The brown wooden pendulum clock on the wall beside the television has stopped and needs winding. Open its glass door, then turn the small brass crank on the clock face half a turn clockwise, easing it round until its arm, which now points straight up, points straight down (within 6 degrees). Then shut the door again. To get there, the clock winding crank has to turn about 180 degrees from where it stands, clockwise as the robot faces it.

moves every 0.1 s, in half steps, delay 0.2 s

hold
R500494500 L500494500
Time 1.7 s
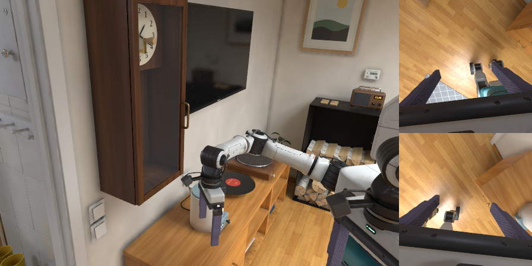C520 R512662450500600500475500597128e556606510 L570609340500600500474500597128e638562318

R500482500e500482500 L500480500e500482500
R500468500e500466500 L500468500e502464499
R500464500e500462500 L500466500e502460499
R500474500e500472500 L500474500e502472499
hold
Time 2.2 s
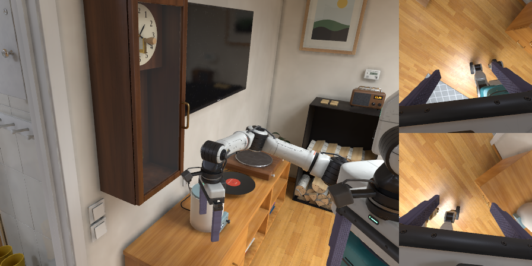C520 R512657450500600500475500597128e556602510 L570604340500600500474500597128e638558318

hold
hold
hold
hold
R500490516501502504497
R498480532500506510489
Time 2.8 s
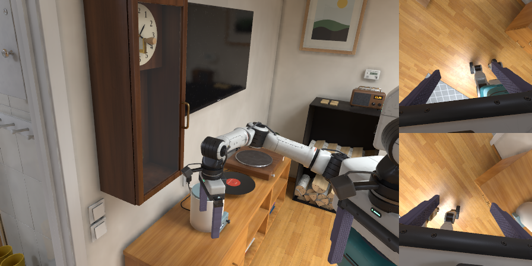C520 R512655450500600500475500597128e556599510 L570602340500600500474500597128e638555318

R497466554500508516500
R497456572501510520492
R495450583500512523500
R495448586499514524491
R496446588500514526500
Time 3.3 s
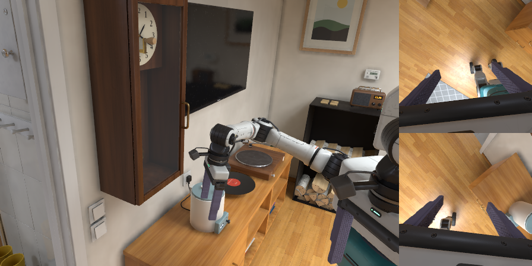C520 R512646463486599501481497598108e562597520 L570602340500600500474500597128e638555318

R495446589502512524491
R495444589502512524500
R495446589500514523492
R496446588502514524500
R496444588502514524491
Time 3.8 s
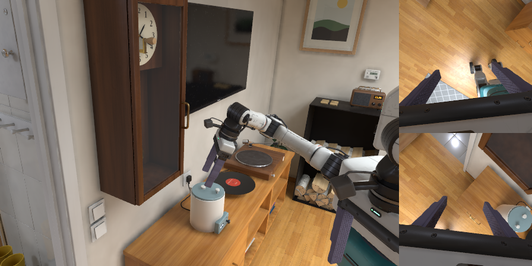C520 R510631488463593503495494600083e576599538 L570602340500600500474500597128e638555318

R495444589502514524500
R496444591500514526491
R498444589500514526500
R498444589502514524492
R495444589502514524500
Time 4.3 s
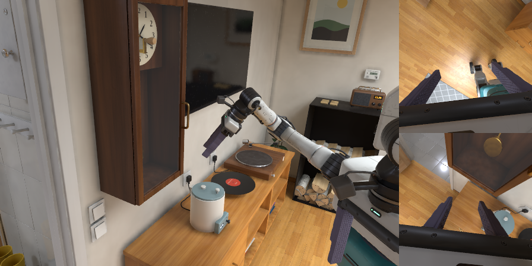C520 R509616512443582509509495599065e590604548 L570602340500600500474500597128e638555318

R495442589500514526493 L500500500
R498446584502512524500
R499452575502512522496
R498462558501510517500
R499474540500506510500
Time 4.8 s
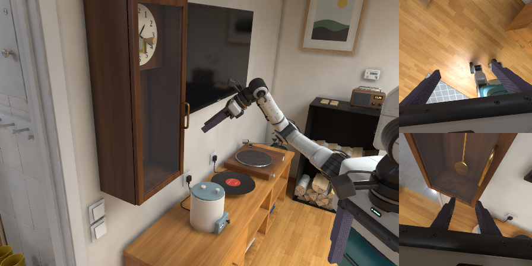C520 R508601536427567518522498598045e599610553 L570601340500600500474500597128e638555318

R499486521499504506500
hold
hold
hold
hold
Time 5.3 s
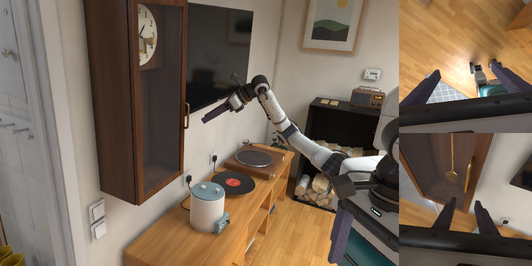C520 R508596544424561521526501596046e602612554 L570602340500600500474500597128e638555318

hold
R484500503500500500497
R468500505500500500494
R456500510
R449500513501500502497
R446500513
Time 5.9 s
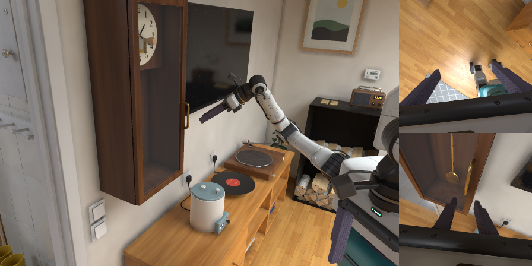C520 R503596544424561521526500596040e599610553 L570602340500600500474500597128e638555318

R448498511e477476488
R455498511500500500500
R468496508
R483500504
R494500502501502502497
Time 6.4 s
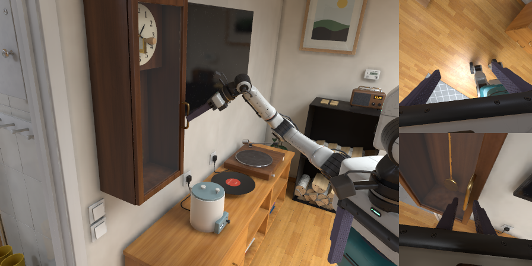C520 R491596547424561521526500596037e594606550 L570602340500600500474500597128e638555318

hold
R502500499500500500500
R500500500499498498464
hold
hold
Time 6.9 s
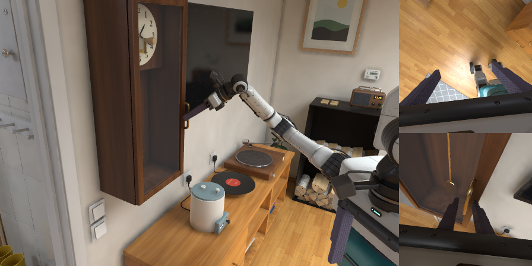C520 R488596548424561521527500596024e593605549 L570602340500600500474500597128e638555318

hold
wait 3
R510500490
R522500480
R536500466
R549500453500496500500
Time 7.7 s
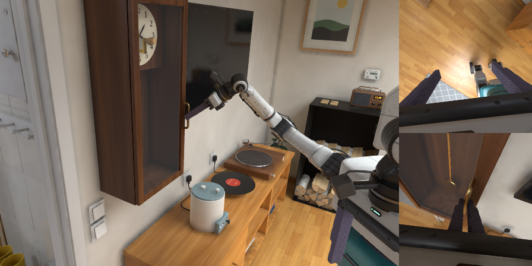C520 R489596548424562521527500596010e593605550 L570601340500600500474500597128e638555318

R557500436
R562500424
R562500414
R555500409
R547500408502502499500
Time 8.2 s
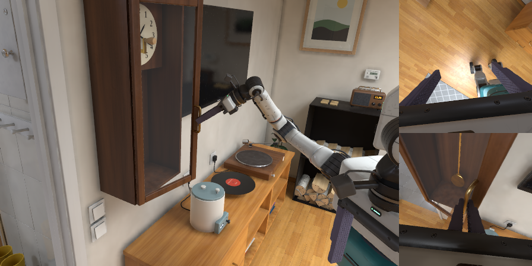C520 R503596534423561521526501596010e597608552 L570601340500600500474500597128e638555318

R540500406502506499500
R532500402500508497500e459448471
R526500402500512497500e446436456
R518500401502518499500e441424442
R511500399502522499500e451404429
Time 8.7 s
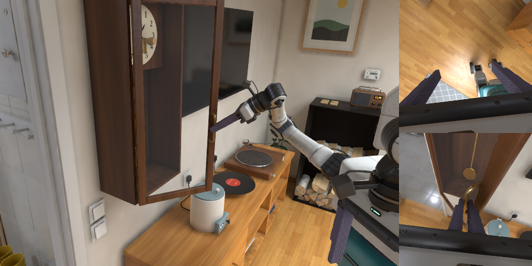C520 R515596510424561524531501595010e591601548 L570601340500600500474500597128e638555318

R505500401502526499500e467386414
R499500406502530499500e473384396
R492500411502532499500e474398382
R488500415502534499500e475416371
R482500417502534499500e486428365
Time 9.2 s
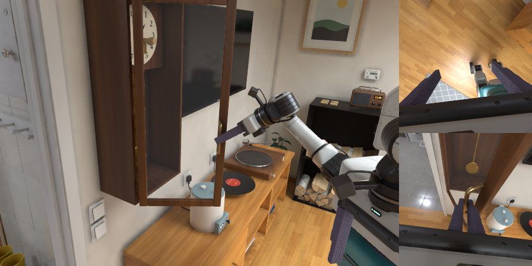C520 R518596483432561541553501585009e579574526 L570601340500600500474500597128e638555318

R479500419502532499500e497440359
R475500428502530499500e502460362
R476500435502528499500e501480371
R480500449502520499500e500492398
R487500464503512500500e497502433
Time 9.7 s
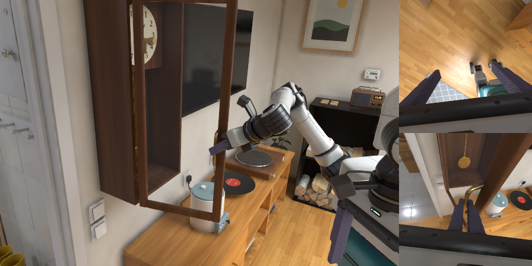C520 R513596462450562561578501563010e576556489 L570602340500600500474500597128e638555318

R496500483e496504467
R501500494502500499500
R503500497
hold
R503500497500500497515
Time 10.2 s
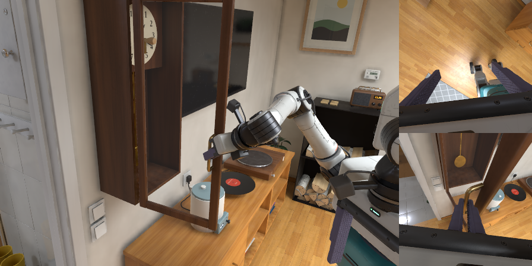C520 R509596454458561567585501553010e576556473 L570602340500600500474500597128e638555318

hold
hold
hold
R500500500500498500500
R502498493500492500500
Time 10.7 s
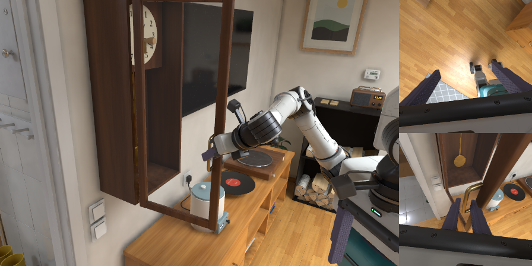C520 R509595453458561567585500553025e575556473 L570601340500600500474500597128e638555318

R505494481501486502500
R511488468500478503500
R518482462500470503500
R528480467499466506500
R537478475498464507500
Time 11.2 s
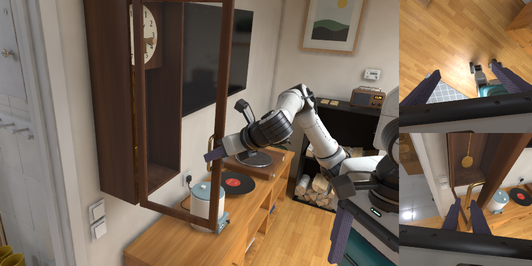C520 R511594448449561561577501564025e577554474 L570602340500600500474500597128e638555318

R548476492498464507500
R552474510498466510500
R551468531499466511500
R546464550500468513500e550506616
R537460568501470514500e538530626
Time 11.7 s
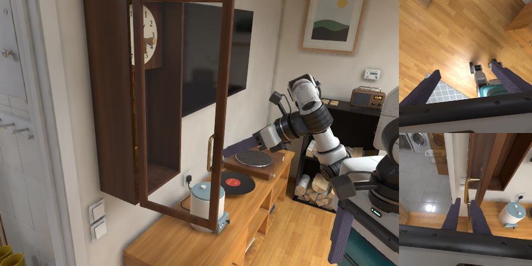C520 R523587446426555539551508586025e587549490 L570602340500600500474500597128e638555318

R526454580501474514500e516556628
R505450586504480515500e499574614
R485448587507486518500e491580594
R468444582508492519500e489576573
R458438578508496519500e487566551
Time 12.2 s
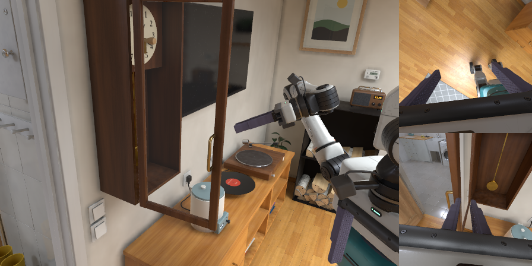C520 R529574466411543518526511596025e594560524 L570602340500600500474500597128e638555318

R447436571511500520500e492550535
R440434566512504521500e495534522
R439432562512508521500e488526510
R438430557511510520503e484518503
R437430556511512520500e487506497
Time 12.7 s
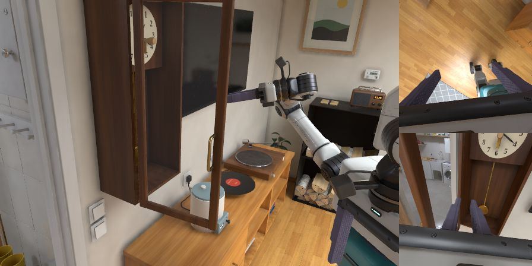C520 R516557486405524520522507597025e591576538 L570601340500600500474500597128e638555318

R436430554512514521510
R435430553511514520500
R432432552511514520507
R432434552511516520500
R431436551509516518507
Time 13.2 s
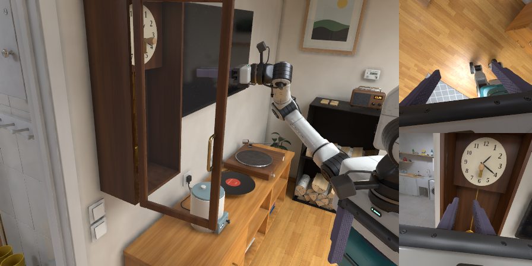C520 R498538502406505533533502594041e588578536 L570601340500600500474500597128e638555318

R428440551510514515500
R426444549510512515506
R426452549508510514500
R430462544504508512500
R445474531502506509500
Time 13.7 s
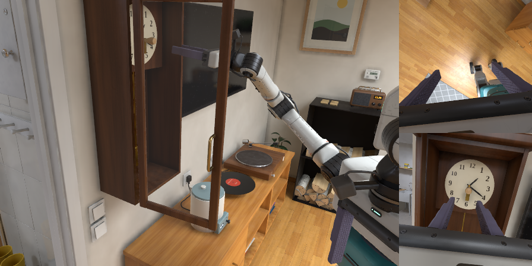C520 R478522516411488545545499589054e582574529 L570602340500600500474500597128e638555318

R464484519502504506500
R482492509
hold
hold
hold
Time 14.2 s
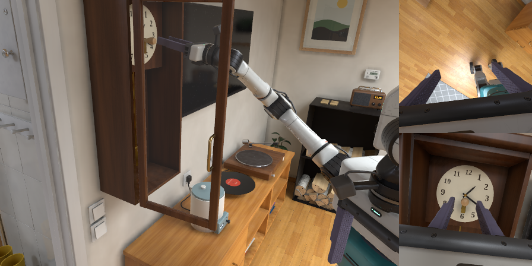C520 R467516523414483549549500587054e577573523 L570602340500600500474500597128e638555318

R488500504500500500497
R478502510500500500494
R467504516
R462504520500500500496
R462502520
R464504522
